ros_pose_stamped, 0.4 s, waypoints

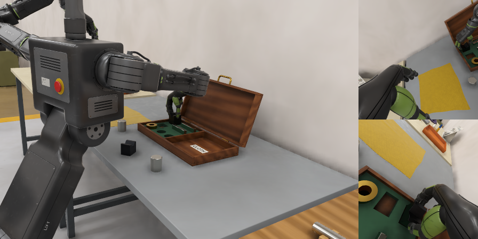R 587 95 73, 5 -2 -100, 28 96 -1, 43, tips 15 19 124, 24 77 125, 6 77 125, -10 42 56, -22 42 51. L 311 398 404, 0 0 -100, -100 0 0, 96, tips 15 12 123, 21 -106 124, 4 -106 125, -13 -107 122, -28 -104 102. Base. Camera -559 -951 522, 72 63 -29, 67 -74 4
right_pose: {position: {x: 0.5870, y: 0.0947, z: 0.0726}, orientation: {x: 0.143, y: 0.989, z: -0.007, w: 0.025}}
right_gripper: {position: 0.0435}
right_thumb: {thumb_x: 0.0153, thumb_y: 0.0188, thumb_z: 0.1242}
right_index: {index_x: 0.0237, index_y: 0.0772, index_z: 0.1254}
right_middle: {middle_x: 0.0061, middle_y: 0.0774, middle_z: 0.1252}
right_ring: {ring_x: -0.0105, ring_y: 0.0424, ring_z: 0.0561}
right_little: {little_x: -0.0218, little_y: 0.0415, little_z: 0.0511}
left_pose: {position: {x: 0.3107, y: 0.3982, z: 0.4043}, orientation: {x: 0.707, y: -0.707, z: 0.000, w: 0.001}}
left_gripper: {position: 0.0960}
left_thumb: {thumb_x: 0.0150, thumb_y: 0.0120, thumb_z: 0.1231}
left_index: {index_x: 0.0211, index_y: -0.1057, index_z: 0.1242}
left_middle: {middle_x: 0.0040, middle_y: -0.1062, middle_z: 0.1253}
left_ring: {ring_x: -0.0126, ring_y: -0.1069, ring_z: 0.1215}
left_little: {little_x: -0.0281, little_y: -0.1044, little_z: 0.1022}
base: {forward: 0.0000, left: 0.0000, turn_left: 0.000}

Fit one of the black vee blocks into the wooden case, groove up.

right_pose: {position: {x: 0.5869, y: 0.0944, z: 0.0684}, orientation: {x: 0.143, y: 0.989, z: -0.007, w: 0.026}}
right_gripper: {position: 0.0286}
right_thumb: {thumb_x: 0.0205, thumb_y: 0.0609, thumb_z: 0.1081}
right_index: {index_x: 0.0216, index_y: 0.0533, index_z: 0.1194}
right_middle: {middle_x: 0.0060, middle_y: 0.0554, middle_z: 0.1179}
right_ring: {ring_x: -0.0107, ring_y: 0.0426, ring_z: 0.0559}
right_little: {little_x: -0.0214, little_y: 0.0415, little_z: 0.0510}
left_pose: {position: {x: 0.3105, y: 0.3983, z: 0.4044}, orientation: {x: 0.707, y: -0.707, z: 0.000, w: 0.001}}
